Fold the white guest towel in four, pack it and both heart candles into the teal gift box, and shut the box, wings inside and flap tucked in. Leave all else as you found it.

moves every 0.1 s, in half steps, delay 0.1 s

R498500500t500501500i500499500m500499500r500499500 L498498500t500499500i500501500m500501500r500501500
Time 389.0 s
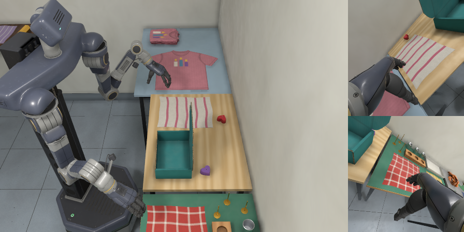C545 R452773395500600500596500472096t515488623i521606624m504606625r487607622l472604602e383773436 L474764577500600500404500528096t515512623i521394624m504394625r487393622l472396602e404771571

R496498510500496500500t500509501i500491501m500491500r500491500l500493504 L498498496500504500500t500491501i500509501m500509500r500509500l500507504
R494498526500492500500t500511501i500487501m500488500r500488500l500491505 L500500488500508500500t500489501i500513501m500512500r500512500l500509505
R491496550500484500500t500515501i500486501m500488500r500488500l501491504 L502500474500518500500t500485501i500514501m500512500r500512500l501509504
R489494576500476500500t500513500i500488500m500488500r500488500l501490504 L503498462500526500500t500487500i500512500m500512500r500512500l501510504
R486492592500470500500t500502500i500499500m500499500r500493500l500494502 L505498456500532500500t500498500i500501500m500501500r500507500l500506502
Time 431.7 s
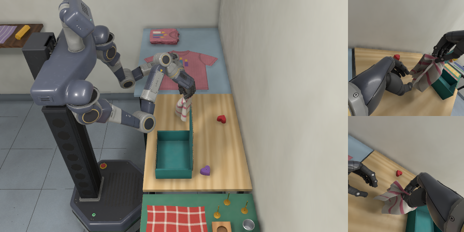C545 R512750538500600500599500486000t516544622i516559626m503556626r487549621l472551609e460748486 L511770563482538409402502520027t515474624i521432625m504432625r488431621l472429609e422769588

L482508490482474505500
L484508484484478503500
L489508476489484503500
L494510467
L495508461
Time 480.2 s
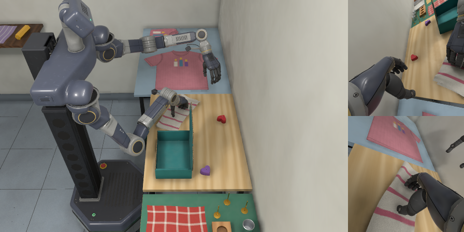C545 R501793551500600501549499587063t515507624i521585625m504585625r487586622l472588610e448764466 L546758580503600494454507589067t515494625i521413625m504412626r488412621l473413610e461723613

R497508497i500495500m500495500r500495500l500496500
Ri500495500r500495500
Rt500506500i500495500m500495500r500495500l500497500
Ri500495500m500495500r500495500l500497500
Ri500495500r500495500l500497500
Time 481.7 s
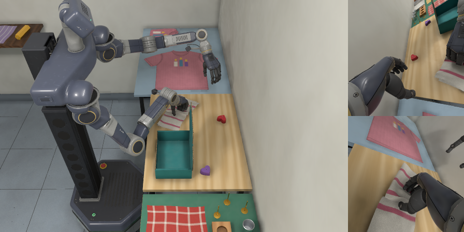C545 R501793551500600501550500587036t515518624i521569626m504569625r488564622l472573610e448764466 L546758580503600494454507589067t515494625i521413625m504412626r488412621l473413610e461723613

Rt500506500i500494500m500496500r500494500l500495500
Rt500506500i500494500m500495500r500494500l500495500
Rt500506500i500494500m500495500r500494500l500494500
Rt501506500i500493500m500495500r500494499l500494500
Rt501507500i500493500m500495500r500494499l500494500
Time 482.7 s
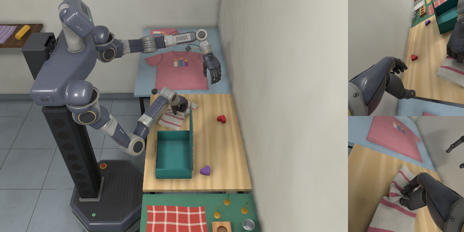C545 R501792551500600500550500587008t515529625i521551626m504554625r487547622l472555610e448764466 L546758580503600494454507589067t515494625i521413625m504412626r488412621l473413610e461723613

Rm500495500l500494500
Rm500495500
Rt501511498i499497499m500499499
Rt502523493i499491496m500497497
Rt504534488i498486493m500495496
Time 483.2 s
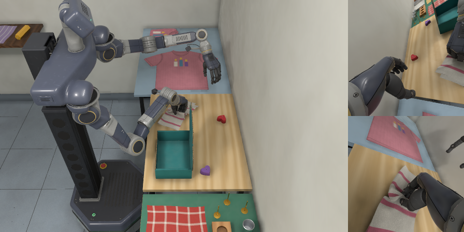C545 R501793551500600500549500587004t514529625i521546624m504549625r487547622l472549610e448764466 L546758580503600494454507589067t515494625i521413625m504412626r488412621l473413610e461723613

Rt504534486i498484492m501493496
hold
Rt504533486m501492496
hold
hold
hold
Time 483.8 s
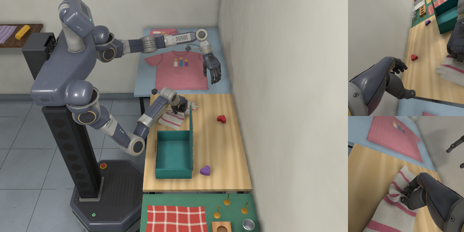C545 R500793551500600500550500587001t514533624i521548625m504550625r487547622l472548610e448764466 L546758580503600494454507589067t515494625i521413625m504412626r488412621l473413610e461723613

R499496497m501491496
R499490497
R499476497
R499458497
R499442497i498482491m500490495
R499434497500498500500
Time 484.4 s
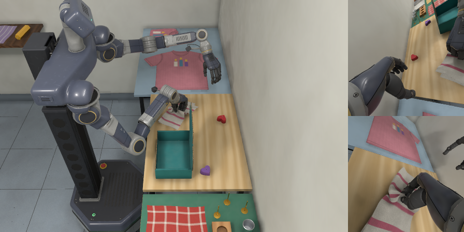C545 R501786551500600500550500587001t514534624i521548625m505551626r487547622l472548610e450762467 L546758580503600494454507589067t515494625i521413625m504412626r488412621l473413610e461723613

R499428497
R498422499t505532486
R498418499
R498416499
R499420497
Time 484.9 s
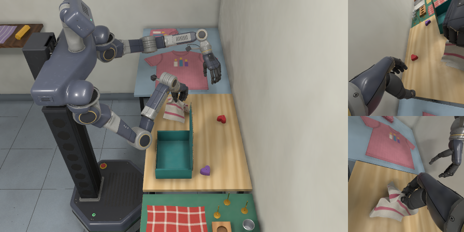C545 R501765551500600500549500587001t514534624i521548625m503550626r487547622l472548610e459755471 L546758580503600494454507589067t515494625i521413625m504412626r488412621l473413610e461723613

R499428497
R499446497
R498464499
R498482499
hold
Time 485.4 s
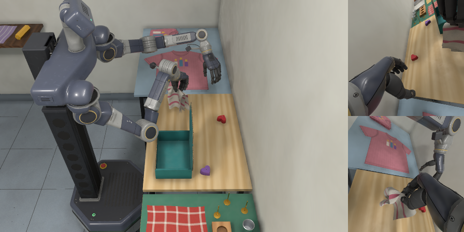C545 R501750551500600500549500587001t514534624i521548625m503550626r487547622l472548610e464749475 L546758580503600494454507589067t515494625i521413625m504412626r488412621l473413610e461723613

hold
hold
hold
hold
hold
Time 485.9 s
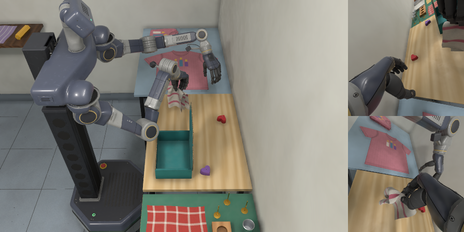C545 R501750551499600500549500587001t514534624i521548625m503550626r487547622l472548610e464749475 L546758580503600494454507589067t515494625i521413625m504412626r488412621l473413610e461723613

R497498497
hold
hold
hold
hold
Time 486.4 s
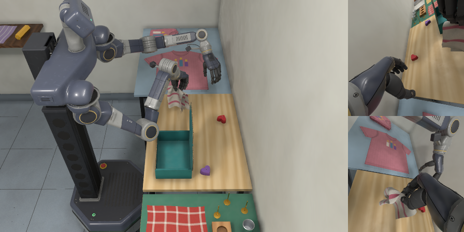C545 R501750551500600500549500587001t514534624i521548625m503550626r487547622l472548610e464749474 L546758580503600494454507589067t515494625i521413625m504412626r488412621l473413610e461723613

hold
hold
hold
hold
hold
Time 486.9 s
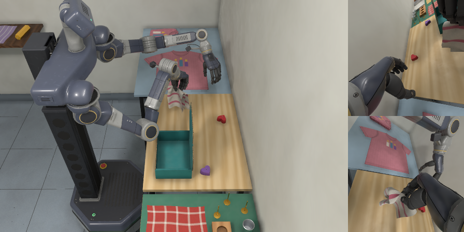C545 R501750551499600500549500587001t514534624i521548625m503550626r487547622l472548610e464749474 L546758580503600494454507589067t515494625i521413625m504412626r488412621l473413610e461723613

hold
hold
hold
hold
hold
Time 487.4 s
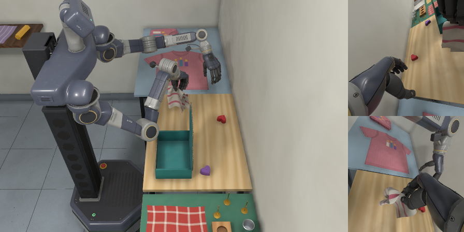C545 R501750551499600500549500587001t514534624i521548625m503550626r487547622l472548610e464749474 L546758580503600494454507589067t515494625i521413625m504412626r488412621l473413610e461723613

hold
hold
R496500486503496499500
R494500473504490499500
R493500454507484498500
R491500436508478496500
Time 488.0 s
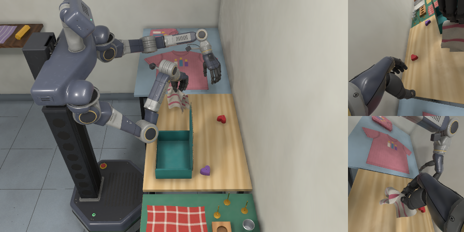C545 R500750547500600502544498590001t514534624i521549625m503550626r487547622l472548610e463752470 L546758580503600494454507589067t515494625i521413625m504412626r488412621l473413610e461723613

R487500427510474495500
R486502424511472497500
R487504422509470497500
R487506422509470499500
R484508424508472500500
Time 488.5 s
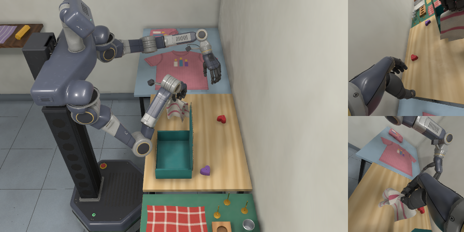C545 R498751527503599512520488597000t515534624i521549625m503550626r487547622l472548610e455760458 L546758580503600494454507589067t515494625i521413625m504412626r488412621l473413610e461723613

R482510429506474500500
R486508445504478499500
R490504463502486501500
R495502482
R497500495500498500500
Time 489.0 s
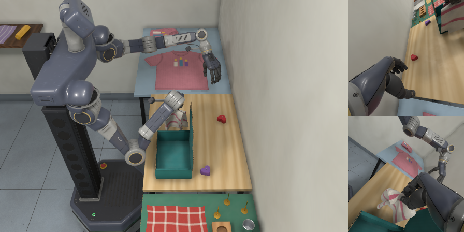C545 R494753513500598517501483598000t515534624i521549625m503550626r487547622l472548610e451762453 L546758580503600494454507589067t515494625i521413625m504412626r488412621l473413610e461723613

hold
hold
hold
hold
hold
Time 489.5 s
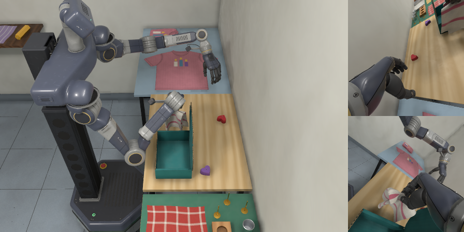C545 R494753513500598517501483598000t515534624i521549625m503550626r487547622l472548610e451762453 L546758580503600494454507589067t515494625i521413625m504412626r488412621l473413610e461723613

hold
R498504487
R499510470
R497518451
R497526436
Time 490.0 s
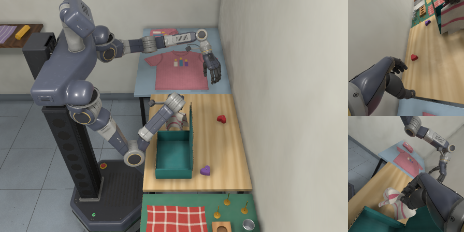C545 R494755509500598517501483598000t515534624i521549625m503550626r487547622l472548610e449764451 L546758580503600494454507589067t515494625i521413625m504412626r488412621l473413610e461723613

R498532426
R497534424
R496540425497500501500e470510470
R497544428e469508465
R497546428
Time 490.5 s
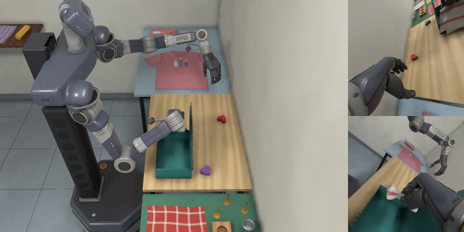C545 R494765489500599517501483599000t515534624i521549625m503550626r487547622l472548610e439767444 L546758580503600494454507589067t515494625i521413625m504412626r488412621l473413610e461723613

R496548432498498499500
R497548436496500501500
R498548441496500501500
R498548447494500500500
R498546451
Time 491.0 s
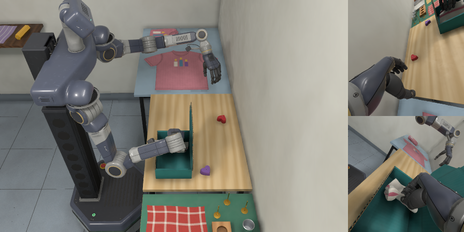C545 R494779471499599515501485599000t515534624i521549625m503550626r487547622l472548610e432770442 L546758580503600494454507589067t515494625i521413625m504412626r488412621l473413610e461723613

R498542453494500500500
R497540457
R497530470496500499500
R498518480
R499508489
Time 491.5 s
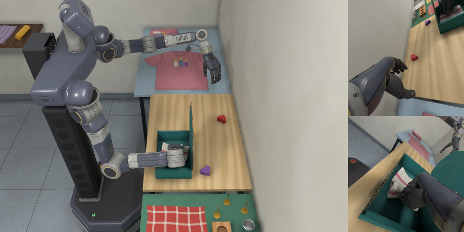C545 R494789461500599511501489599000t515534624i521549625m503550626r487547622l472548610e429770441 L546758580503600494454507589067t515494625i521413625m504412626r488412621l473413610e461723613

hold
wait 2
Rt503528488i498485493m501493496r500502500l500502500
Rt502514495i500499498m501504498r500511501l499510501
Rt500496499i500515500m500515499r500519500l499523501
Rt500488500i499520500m500521501r499522501l500523500
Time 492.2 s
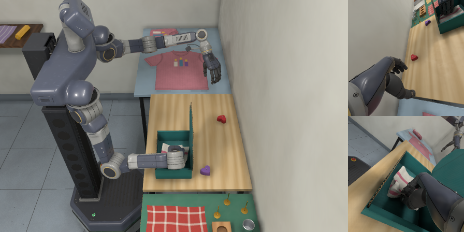C545 R494790460500599511501489599001t515535624i522549625m504551626r487550622l472551610e429770441 L546758580503600494454507589067t515494625i521413625m504412626r488412621l473413610e461723613

Rt500484501i499518500m500517500r500514500l501515499
Rt500490501i499511500m500508500r501507499l502505498
Rl501501499
Ri500501500m500499500
Rt500501500
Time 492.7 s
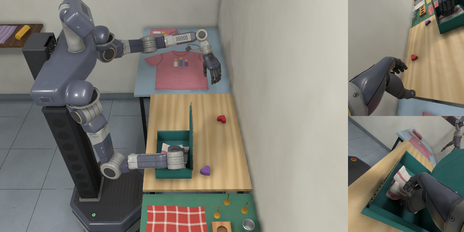C545 R494790460500599511501489599033t515523624i521571625m504571625r488571621l472573609e429770441 L546758580503600494454507589067t515494625i521413625m504412626r488412621l473413610e461723613

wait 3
R498494499
R498484499500502500500
R499464497502504501500
R500442494503506499500e516490476
R500430492504510499500e516484461 L498500493
